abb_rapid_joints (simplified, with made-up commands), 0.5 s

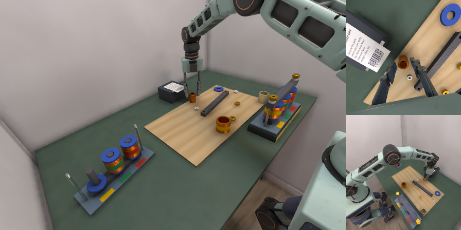R joints 17 60 -2 56 2 64 20, 658 -198 868, 0 0 -100, -62 -79 0, 48. Torso joints 349. Base. Camera 129 384 1276, 64 -52 -57, -68 -73 -9
MoveAbsJ [16.9,60.2,-1.6,56.2,1.8,63.6,19.5], v10, fine, tool0;
g_MoveTo 48.4;
Set_torso [348.9];
Set_base [0.0,0.0,0.0];

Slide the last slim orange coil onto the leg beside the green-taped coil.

MoveAbsJ [16.9,60.3,-1.6,56.3,1.8,63.4,19.5], v10, fine, tool0;
g_MoveTo 28.3;
Set_base [-0.1,0.0,0.0];
